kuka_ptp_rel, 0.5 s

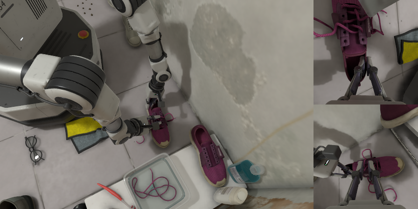R joints 101 -6 97 130 -50 36, 600 -77 133, 48 62 -62, 47 -78 -41, 13. L joints 96 -20 75 52 -30 -88, 538 6 63, -11 -35 -93, -85 -45 27, 4. Torso joints 30. Camera 648 -360 947, -8 40 -91, 95 32 5

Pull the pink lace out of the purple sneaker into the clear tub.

R: PTP_REL {A1 -0.67, A2 -0.49, A3 -0.86, A4 0.38, A5 0.15, A6 0.18}
L: GRIP(0.4)
